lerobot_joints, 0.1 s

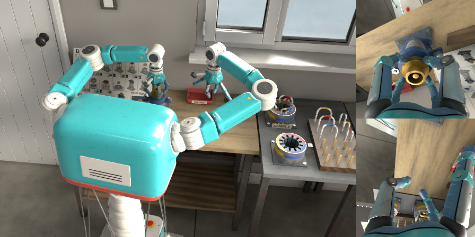R joints 94 74 -66 109 -73 97 -101, 438 -282 237, 1 1 -100, 92 -38 0, 28, tips 0 -21 124, 96 0 109, 0 21 123, -96 0 108. L joints 102 22 -66 87 -83 98 -150, 416 -27 199, 1 1 -100, -55 84 0, 49, tips 0 29 121, 30 0 121, 0 -33 122, -32 0 122. Torso joints 327. Camera -933 -469 1247, 74 18 -65, 25 -97 2
{"right_j1.pos": 93.7, "right_j2.pos": 74.4, "right_j3.pos": -66.1, "right_j4.pos": 108.6, "right_j5.pos": -72.8, "right_j6.pos": 97.3, "right_j7.pos": -100.7, "right_grip.pos": 23, "right_thumb_x.pos": 0.0, "right_thumb_y.pos": -20.8, "right_thumb_z.pos": 123.5, "right_index_x.pos": 96.2, "right_index_y.pos": 0.0, "right_index_z.pos": 108.6, "right_middle_x.pos": 0.0, "right_middle_y.pos": 21.0, "right_middle_z.pos": 123.5, "right_ring_x.pos": -96.4, "right_ring_y.pos": 0.0, "right_ring_z.pos": 108.5, "left_j1.pos": 101.7, "left_j2.pos": 22.3, "left_j3.pos": -66.2, "left_j4.pos": 87.0, "left_j5.pos": -82.8, "left_j6.pos": 98.0, "left_j7.pos": -150.4, "left_grip.pos": 39, "left_thumb_x.pos": 0.0, "left_thumb_y.pos": 28.6, "left_thumb_z.pos": 120.8, "left_index_x.pos": 29.5, "left_index_y.pos": 0.0, "left_index_z.pos": 121.3, "left_middle_x.pos": 0.0, "left_middle_y.pos": -33.4, "left_middle_z.pos": 122.5, "left_ring_x.pos": -32.4, "left_ring_y.pos": 0.0, "left_ring_z.pos": 122.0, "t1.pos": 326.8}

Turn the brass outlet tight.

{"right_j1.pos": 93.7, "right_j2.pos": 74.5, "right_j3.pos": -66.1, "right_j4.pos": 108.7, "right_j5.pos": -72.7, "right_j6.pos": 97.3, "right_j7.pos": -100.7, "right_grip.pos": 22, "right_thumb_x.pos": 0.0, "right_thumb_y.pos": -20.7, "right_thumb_z.pos": 123.6, "right_index_x.pos": 96.2, "right_index_y.pos": 0.0, "right_index_z.pos": 108.8, "right_middle_x.pos": 0.0, "right_middle_y.pos": 21.3, "right_middle_z.pos": 123.3, "right_ring_x.pos": -96.1, "right_ring_y.pos": 0.0, "right_ring_z.pos": 108.8, "left_j1.pos": 101.8, "left_j2.pos": 22.3, "left_j3.pos": -66.0, "left_j4.pos": 87.1, "left_j5.pos": -82.6, "left_j6.pos": 98.1, "left_j7.pos": -150.7, "left_grip.pos": 27, "left_thumb_x.pos": 0.0, "left_thumb_y.pos": 18.6, "left_thumb_z.pos": 116.8, "left_index_x.pos": 12.5, "left_index_y.pos": 0.0, "left_index_z.pos": 114.3, "left_middle_x.pos": 0.0, "left_middle_y.pos": -12.9, "left_middle_z.pos": 114.5, "left_ring_x.pos": -13.4, "left_ring_y.pos": 0.0, "left_ring_z.pos": 114.5, "t1.pos": 326.9}
